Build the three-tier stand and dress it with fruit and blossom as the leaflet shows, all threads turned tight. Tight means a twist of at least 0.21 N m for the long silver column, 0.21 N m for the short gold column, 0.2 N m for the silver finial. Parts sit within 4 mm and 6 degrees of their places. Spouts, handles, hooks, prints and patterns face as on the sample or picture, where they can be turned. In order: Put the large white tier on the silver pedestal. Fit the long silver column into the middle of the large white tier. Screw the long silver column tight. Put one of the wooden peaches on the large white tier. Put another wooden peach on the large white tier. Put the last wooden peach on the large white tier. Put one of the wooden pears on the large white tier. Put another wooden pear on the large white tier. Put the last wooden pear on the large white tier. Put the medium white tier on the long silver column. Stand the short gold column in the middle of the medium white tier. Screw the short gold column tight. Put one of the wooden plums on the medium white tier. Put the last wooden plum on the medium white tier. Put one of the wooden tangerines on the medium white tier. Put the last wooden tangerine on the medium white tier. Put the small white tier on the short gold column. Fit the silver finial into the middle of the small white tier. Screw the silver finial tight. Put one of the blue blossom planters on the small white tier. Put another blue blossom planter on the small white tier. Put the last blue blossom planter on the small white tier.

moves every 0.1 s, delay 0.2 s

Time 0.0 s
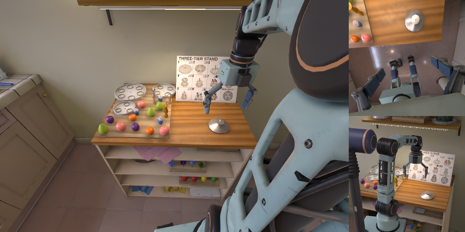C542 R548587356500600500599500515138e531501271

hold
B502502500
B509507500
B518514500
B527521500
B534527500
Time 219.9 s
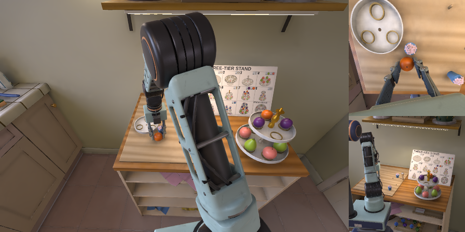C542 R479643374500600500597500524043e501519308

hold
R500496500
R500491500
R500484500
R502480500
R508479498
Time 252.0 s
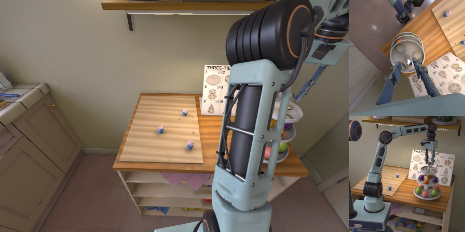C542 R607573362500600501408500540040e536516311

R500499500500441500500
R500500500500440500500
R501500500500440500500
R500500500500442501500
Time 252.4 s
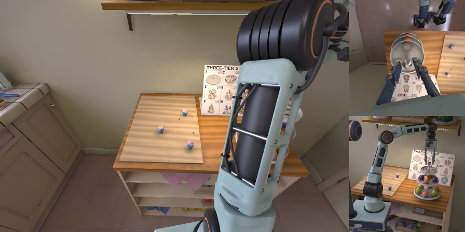C542 R606573362500600500406500465040e539513307

R500500500500441501500
R500500500500440500500
R500500500500441500500e503498495
R500500500500441500500
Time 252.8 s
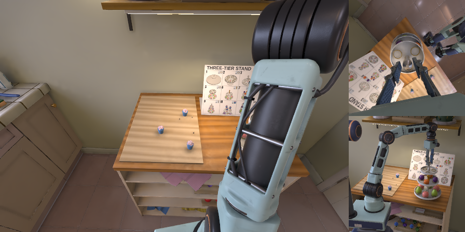C542 R607572362500600500467500405040e542512304

R500500501500442501500
R500500500500442501500
R500500500500441500500
R500500500500441500500
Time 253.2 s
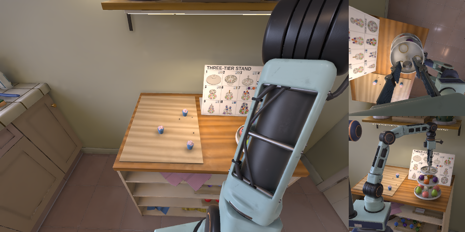C542 R606573362500600500543500410040e544511301

R500500500500441500500
R500500500500440500500
R499500499500442501500
R500500500500442501500
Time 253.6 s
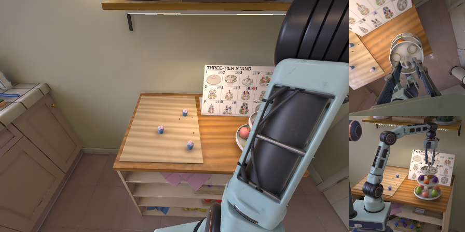C542 R607573362500600500599500486040e547510299

R501500500500441500500
R500500500500441500500
R500500500500441500500
R500500500500441500500
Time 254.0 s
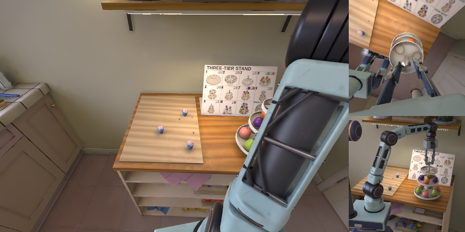C542 R607573362500600500581500559040e549510297

R500500500500440500500
R500500500500441501500
R500500500500443501500
R500500500500457500500
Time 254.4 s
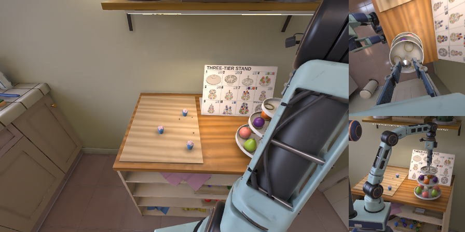C542 R606573362500600500495500600040e551510295

R499500500501473500460
R500500500501487500500
R501500500500496500500
hold
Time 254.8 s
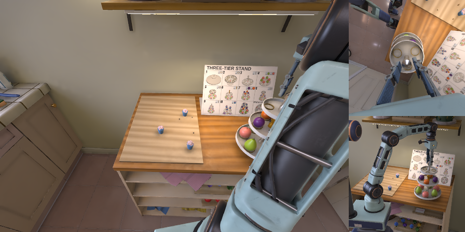C542 R606572362500600500438500579040e552510294

hold
hold
hold
hold
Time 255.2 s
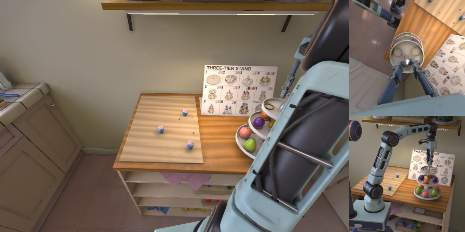C542 R607573362500600500433500574028e552510294

R500502500500525500500
R500503500500550500500
R500504501500559500500
R500504501499560500500
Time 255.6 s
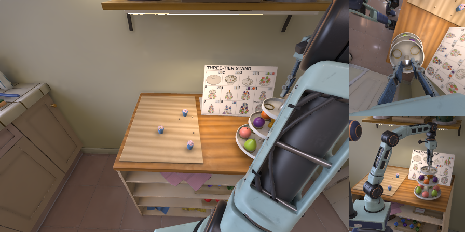C542 R607573362500600500444499583028e552510294

R500504501499560500500
R500504501500561500500e492500506
R500504501500561500500
R500504502499560500500
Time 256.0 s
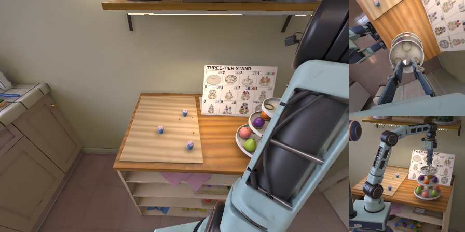C542 R607573362500600501539500592028e550510295

R500504502500561500500
R500504502500562500500
R500504502500561500500
R501504502500560500500
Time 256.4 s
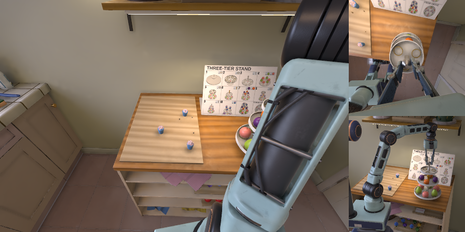C542 R607573362500600501596500527028e548510298

R501504503500560500500
R501504503500562500500
R501504502500561500500
R501504502500560500500
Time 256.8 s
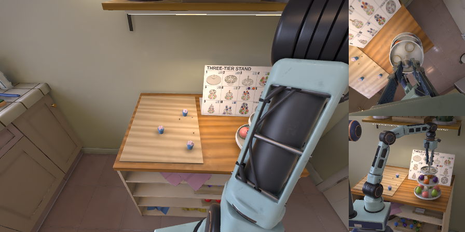C542 R606573362500600500581500441028e546510300

R502504502500561500500
R502504502500561500500
R502504501500561500500
R502504501500561500500e491504510
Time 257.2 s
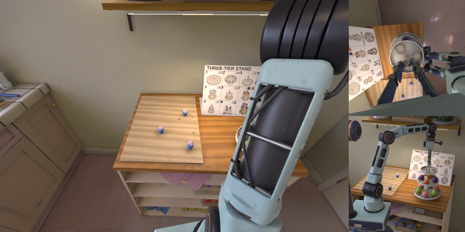C542 R606573362500600500516500401028e543511302

R502503501500560500500
R502503501499561500500
R502503500500561499500
R501503500499561499500
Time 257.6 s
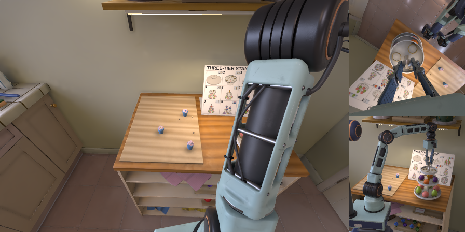C542 R606573362499600500425500434028e540513306

R501503500499562500500
R501503500499558500500
R500502500500538500500
R500502500500518500512
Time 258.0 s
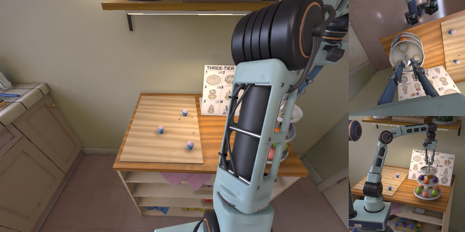C542 R606573362500600501400500507028e537515310

hold
hold
R500500500
R500499500500496500500
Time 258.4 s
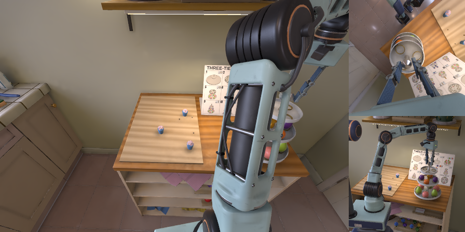C542 R606573362500600501409500542035e536516311

R500499500500476500500
R500499500500454500500
R500499499500443500500
R500499500500441500500
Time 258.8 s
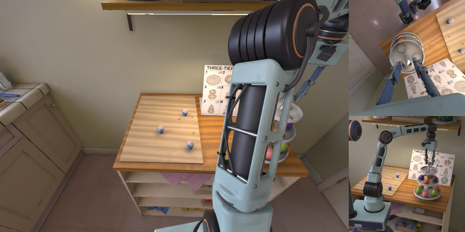C542 R606573362500600500402500519040e536515310

R500500500500442500500
R500500500500442500500
R500500500500441500500
R500500500500440500500
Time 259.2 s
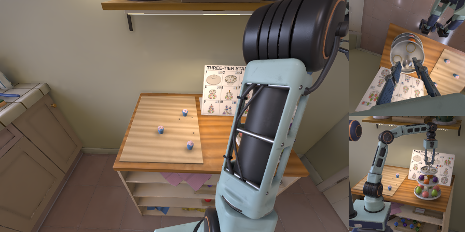C542 R606573362500600500422500437040e540513306

R500500500500441500500
R500500500500441501500
R500500500500442501500
R501500500500441500500
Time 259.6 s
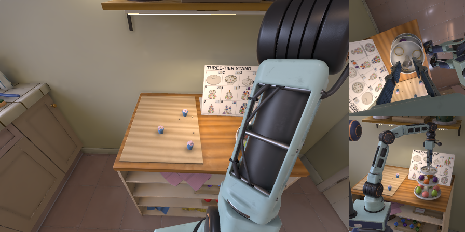C542 R606573362500600500500500400040e543511302

R500500500500441500500e503499497
R500500500500441500500
R500501500500442500500
R500500500500442500500
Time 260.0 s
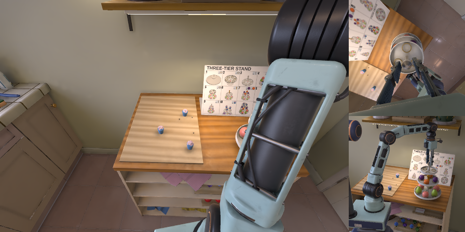C542 R606573362500600500577500437040e545511300

R500500500500442500500
R500500500500441501500
R500500500500441501500
R500500500500441500500
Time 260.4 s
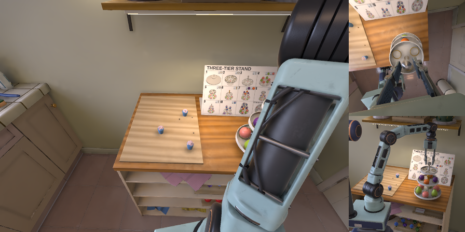C542 R606573362500600500598500519040e547510298

R500500500500441500500
R500500500500441500500
R500500501500441500500
R500500500500442500500
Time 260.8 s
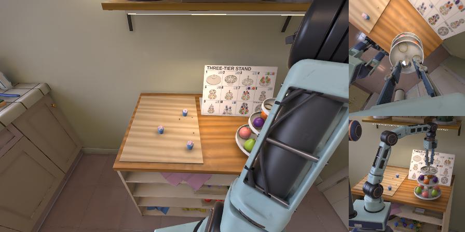C542 R607573362500600500548500588040e549510296

R500500500501441500500
R500500500501444501500
R500500500500457500500
R500500500500472500460
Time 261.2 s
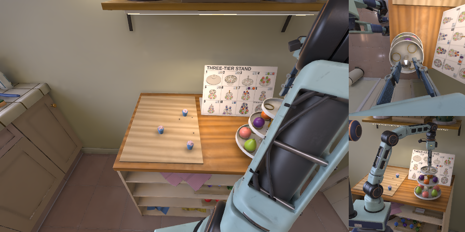C542 R606573362500600501463499593040e551510294

R500500500500486500500
hold
hold
R500500500500500500500
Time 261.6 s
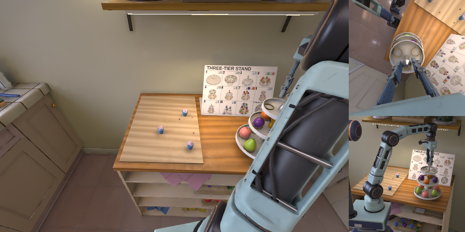C542 R607573362500600500433500574029e552510294

hold
hold
hold
R500502500500525500500
R500503500500550500500
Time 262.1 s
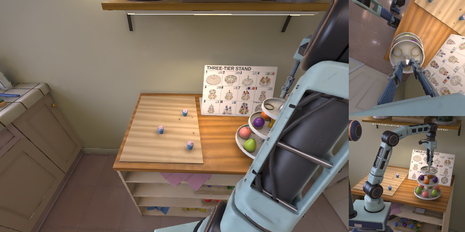C542 R607573362500600500433500574028e552510294

R500504501500559500500
R500504501500560500500
R500504501500561500500
R499504501500561500500
